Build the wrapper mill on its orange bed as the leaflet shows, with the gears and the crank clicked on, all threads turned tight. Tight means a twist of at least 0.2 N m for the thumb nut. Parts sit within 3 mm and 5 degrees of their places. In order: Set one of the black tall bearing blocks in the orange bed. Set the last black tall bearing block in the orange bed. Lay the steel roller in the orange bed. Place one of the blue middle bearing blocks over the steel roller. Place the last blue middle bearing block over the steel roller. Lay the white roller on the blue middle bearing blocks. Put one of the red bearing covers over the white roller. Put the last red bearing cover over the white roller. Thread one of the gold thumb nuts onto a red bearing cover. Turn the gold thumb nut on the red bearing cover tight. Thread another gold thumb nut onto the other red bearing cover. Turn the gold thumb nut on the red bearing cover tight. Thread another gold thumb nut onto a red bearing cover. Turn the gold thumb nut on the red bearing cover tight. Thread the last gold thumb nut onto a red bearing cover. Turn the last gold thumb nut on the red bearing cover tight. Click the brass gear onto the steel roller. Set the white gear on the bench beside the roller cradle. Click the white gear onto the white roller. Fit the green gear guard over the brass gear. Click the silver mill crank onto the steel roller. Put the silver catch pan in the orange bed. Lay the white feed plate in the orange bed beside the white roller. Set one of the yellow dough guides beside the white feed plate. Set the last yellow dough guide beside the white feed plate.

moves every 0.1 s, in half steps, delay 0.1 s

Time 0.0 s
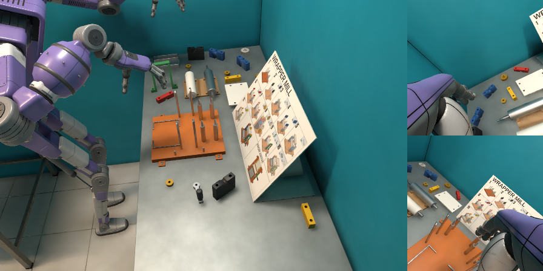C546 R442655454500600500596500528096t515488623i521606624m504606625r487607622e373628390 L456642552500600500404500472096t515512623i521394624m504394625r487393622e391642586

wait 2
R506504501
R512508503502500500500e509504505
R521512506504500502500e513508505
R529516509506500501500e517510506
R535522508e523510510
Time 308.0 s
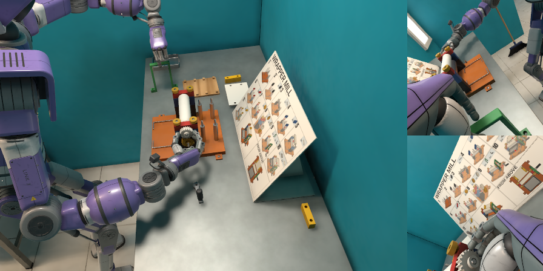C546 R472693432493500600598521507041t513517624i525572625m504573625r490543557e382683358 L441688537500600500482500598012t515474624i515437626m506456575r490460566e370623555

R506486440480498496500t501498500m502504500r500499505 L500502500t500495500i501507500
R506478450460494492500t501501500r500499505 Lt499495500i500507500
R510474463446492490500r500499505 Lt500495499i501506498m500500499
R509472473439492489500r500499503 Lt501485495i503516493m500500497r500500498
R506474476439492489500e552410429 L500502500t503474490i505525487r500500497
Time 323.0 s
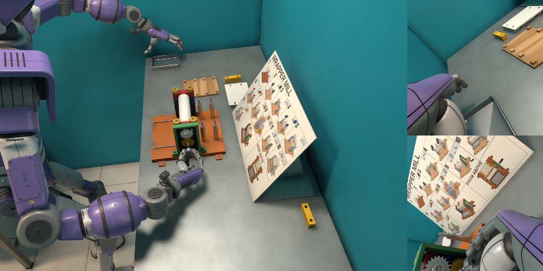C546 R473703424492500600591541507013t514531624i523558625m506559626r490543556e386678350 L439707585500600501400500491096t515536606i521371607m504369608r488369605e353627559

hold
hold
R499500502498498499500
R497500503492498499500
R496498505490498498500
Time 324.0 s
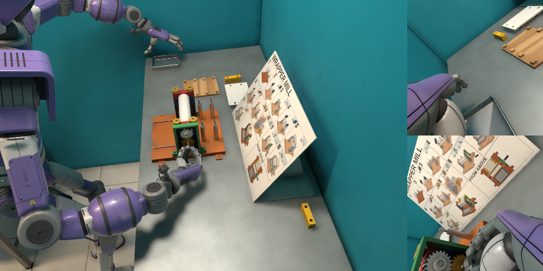C546 R472703427491505599591540506013t514531624i523558625m506559626r490543556e387677348 L439707585500600501400500491096t515536606i521371607m504369608r488369605e353627559

R499500506
R499500506
R499500508
R498500510
R496500514
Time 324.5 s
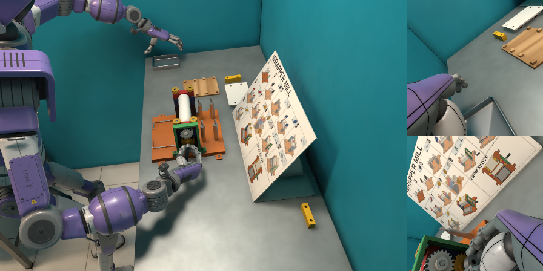C546 R473703428491505600591540506013t515530624i523558625m506559626r490543556e388677348 L439707585500600501400500491096t515536606i521371607m504369608r488369605e353627559

R498500514
R498500510
hold
R499500502
hold
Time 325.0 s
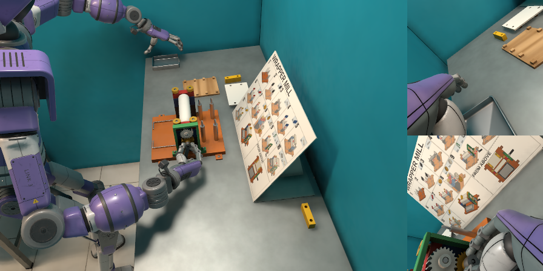C546 R472703431491505600591540506013t515531624i523558625m506559626r490543556e388677349 L439707585500600501400500491096t515536606i521371607m504369608r488369605e353627559

hold
R501502503504488502500t502522492m500487494
R502502505509478504500t502521493i499490496m500488494
R505502504512472503500t502520493
R506502502512472503500t502519494i498491497
R504502502513472501500i498493498m499490496
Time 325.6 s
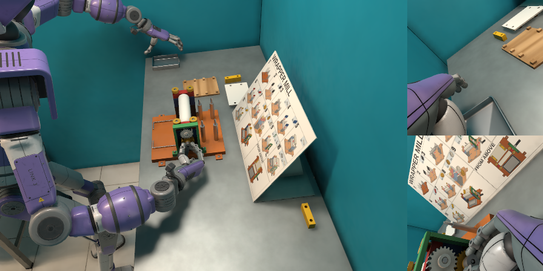C546 R473704431479500598589541519013t516530625i524557625m507558625r490543556e393679352 L439707585500600501400500491096t515536606i521371607m504369608r488369605e353627559

R503502503513472501500
R503502503512472503500
R503502503512472503500
R503500503512470503500
R503500503512470503500
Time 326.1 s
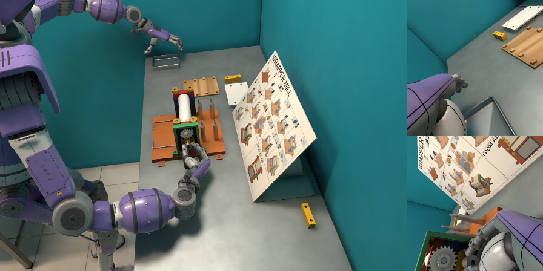C546 R473704430455488588580539546014t516529625i524557625m507558625r490543556e408680361 L439707585500600501400500491096t515536606i521371607m504369608r488369605e353627559

R503500503512470503500
R500502504513474501500t500512496m499493497
R501500503508482501500i498492497m499491496
Rt501512496
hold
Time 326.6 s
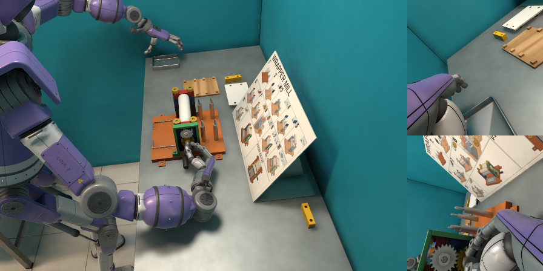C546 R474704430439479576568536564007t516535623i524557625m507558625r490543556e419678369 L439707585500600501400500491096t515536606i521371607m504369608r488369605e353627559

R496498500
hold
hold
R497500501t502516494i498491497m499490496
R499502506t503520492i498489496m499489495
R503504512t503521491i498489495m499488494r500499501
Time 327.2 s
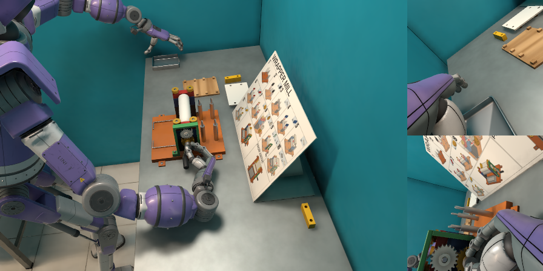C546 R474704430438479576567536565006t515535624i523556625m506557625r490543556e420678369 L439707585500600501400500491096t515536606i521371607m504369608r488369605e353627559

R502504516t503523490
R499502517t504525489
R498502521t504528488i498492497
R497502523
R496504524t503529488i498490496m499489494
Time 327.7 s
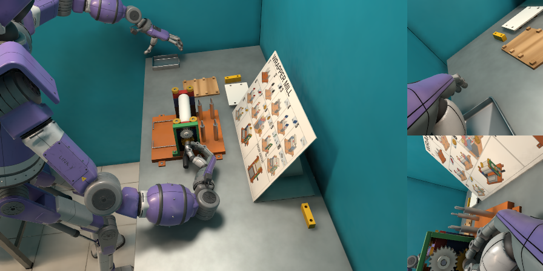C546 R475704432438479575567535565006t515533624i523553624m506554624r490542557e421677371 L439706584500600501400500492096t515536606i521371607m504369608r488369605e354627559

R495502526 L500502504
R495502526 L500502504
R494504528t503525491i499494498m500493496
R494504530t503519494i499497499m500496498
Rt502514496i499500500m500499499r500500501
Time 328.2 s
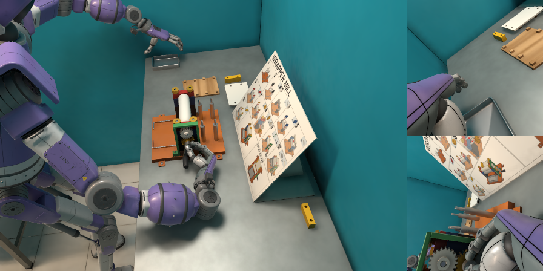C546 R475704432438479575567535566006t514531624i523551623m506553623r490542557e421677371 L439706584500600501400500492096t515536606i521371607m504369608r488369605e354627559

Rt501509498i500503501m500502500r500499503
R492502529t501508499r500499504
hold
hold
R493502517t501506499m500502501 L499518506
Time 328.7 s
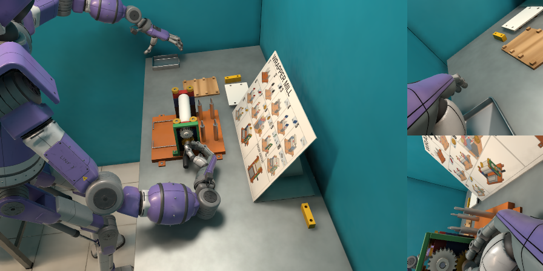C546 R475704433438479575567536565010t514527624i523553624m506551623r490541561e421677372 L439706584500600501400500492096t515536606i521371607m504369608r488369605e353627559

R493502506t500501500m500501500r500500499 L501536507
R494502504t500499500m500501500 L502548505497498501500
R495502507t500497500i500502500m500501500 L503546503
Rt500497500i500503500m500502500 L503540503
R496502505t500496500i500503500m500504500 L501534503
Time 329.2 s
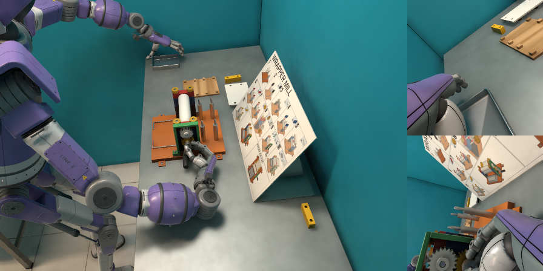C546 R475704433438479575567535565012t514527624i523554624m506552623r490541560e421677371 L440715585499600500400499491096t515536606i521371607m504369608r488369605e356632557

R497500486t500492500i501514501m500516501r500499502 L499526502
R501498461498500499500t500490500i501520501m500523502r500499504 L499516502
R510492441492502494500t501495500m500523501r500499504 L500508500
R516484437483502488500t501501500i500506500m501507501r500500503
R520474448467504479500t501504500i500499500m501498500r500500502
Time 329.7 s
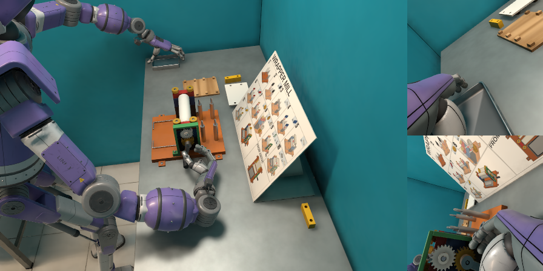C546 R476703424438484577569536563043t515517624i524574625m506577625r490540564e421676367 L440720585500600500400500491096t515536606i521371607m504369608r488369605e359636556

R526466461454504471500
R527462472449506467500t500502500m500498500r500500501
R528462475449506467500
R526462474449506467500
R526462474448506464500
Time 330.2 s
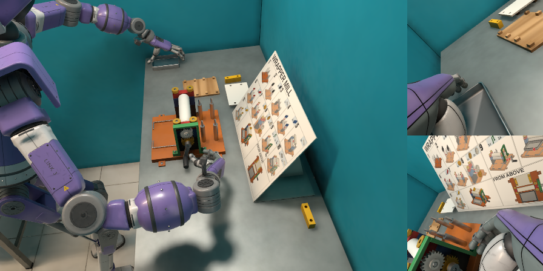C546 R483696415444533576581539543036t515521624i524572625m507573625r490540566e418666350 L440720585500600500400500491096t515536606i521371607m504369608r488369605e359636556

R526466476447506466500e508428445
R527464479447506466500
R525464478449506467500
R525464478450506465500
R524466480447506466500
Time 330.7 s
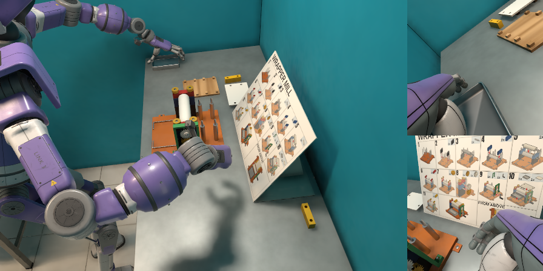C546 R491688407468582548594525521036t515521624i524572625m506573625r490540566e422645335 L440720585500600500400500491096t515536606i521371607m504369608r488369605e359636556

R524470480445506466500
R526470481447506466500
R524472480451506468500
R520478485459504474500
R514484488469502480500
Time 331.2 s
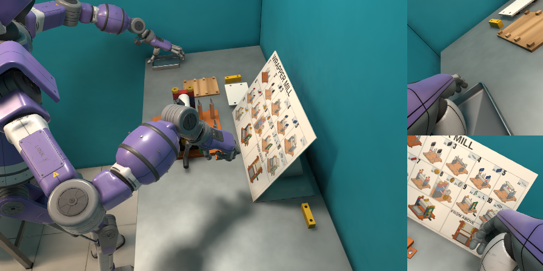C546 R497682401494599510599505509036t515521624i524572625m506573625r490540566e426641336 L440720585500600500400500491096t515536606i521371607m504369608r488369605e359636556

R509490493483502488500
hold
hold
hold
Lt500497503i500504503m500504503r500504503
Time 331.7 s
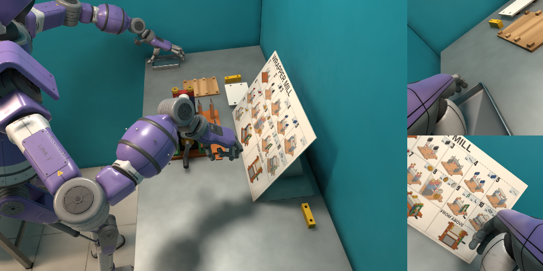C546 R499680399501600500600499508036t515521624i524572625m506573625r490540566e428642338 L440720585500600500400500491096t515536606i521371607m504369608r488369605e359636556

Lt500495505i500506505m500505505r500506505
Lm500505504
Lt500498502i500505504m500505504r500505504
Lt500502498i500505504m500505504r500505504
Li500505504m500505504r500505504
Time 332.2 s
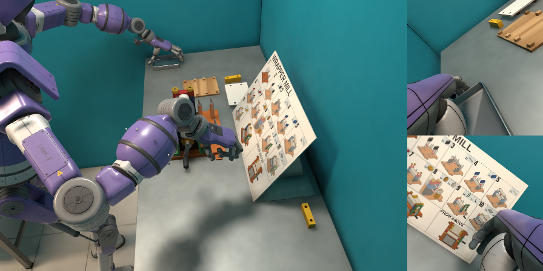C546 R499680399501600500600499508036t515521624i524572625m506573625r490540566e428642338 L440720585500600500400500491096t515533610i521379614m504377615r488377611e359636556

Li500505504m500505504r500505504
Lt500501499i500501500m500505504r500505504
Li500499499m500505503r500505504
Lm500505504r500506504
Lm500505503r500507504
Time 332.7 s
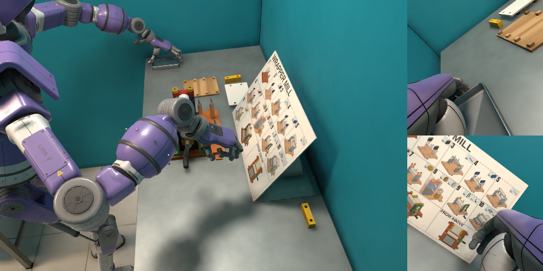C546 R499680399501600500600499508036t515521624i524572625m506573625r490540566e428642338 L440720585500600500400500491096t515535607i521381616m504385620r488385617e359636556

Lm500505503r500502501
Lm500506503
Lt500498501i500501500m500501500r500502501
Lt500494505i500504502m500502500
hold
Lr500502501
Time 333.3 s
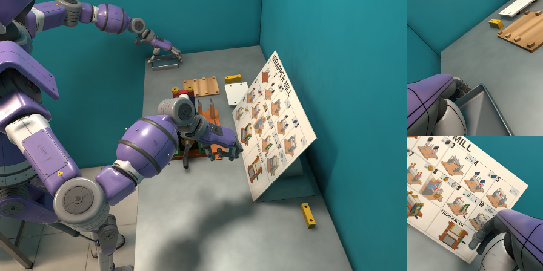C546 R499680399501600500600499508036t515521624i524572625m506573625r490540566e428642338 L440720585500600500400500491096t515535607i521382616m504388623r488388619e359636556

Lt499496502r500503501
Lm500503500
hold
hold
hold
hold
hold
hold
hold
Lt500497502
hold
hold
Lt499497502
hold
hold
hold
Lm500503501
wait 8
Lt500498502
hold
Lt500497502i500501500r500504501
Li500501501
Lt499496502m500503501r500503501
Lr500502501
Lt499497502r500501500
L500500500t500499501m500501500r500501500
Lt500501499i500499499m500500499r500500499
Lt500502499i500498499m500499499r500499499
